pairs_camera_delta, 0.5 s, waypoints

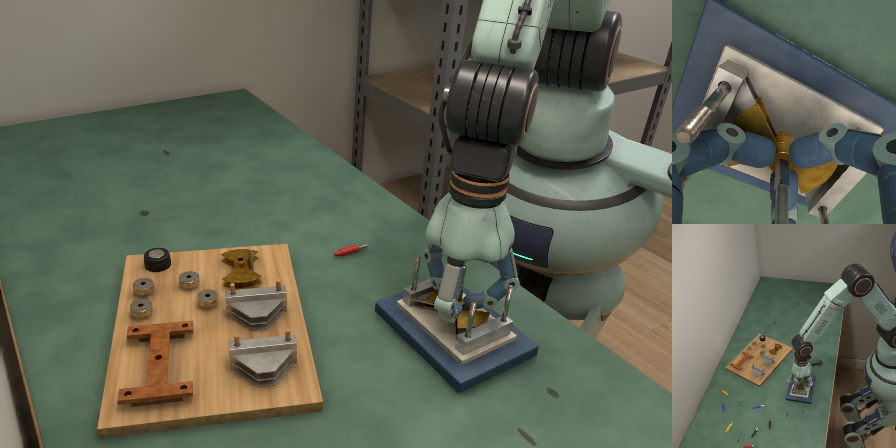R 143 99 730, -3 86 51, 50 45 -74, 12, tips 0 -15 131, 11 6 131, -12 7 132. Base. Camera 497, 3 -86 -52

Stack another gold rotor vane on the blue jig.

position x=+1 y=-26 z=-15 grip=+23 thumb thumb_x=+0 thumb_y=-11 thumb_z=+0 index index_x=+10 index_y=+6 index_z=+1 middle middle_x=-9 middle_y=+6 middle_z=+1 | base forward=+0 left=+0 turn_left=+0.0
